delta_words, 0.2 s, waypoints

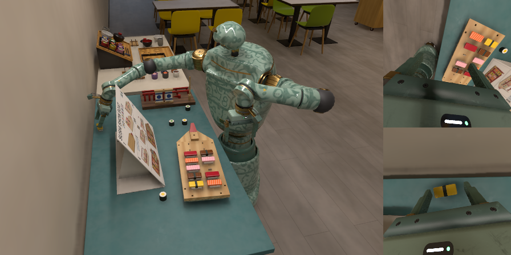R -519 900 1348, -40 90 -17, -42 -2 91, 78. L 208 692 939, 0 100 0, -97 0 -25, 110. Base. Camera 1713, 1 57 82, 100 -1 0

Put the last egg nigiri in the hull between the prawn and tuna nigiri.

R right 3 down 19 near 8 cw 1 tipright 1 L right 0 B500500500
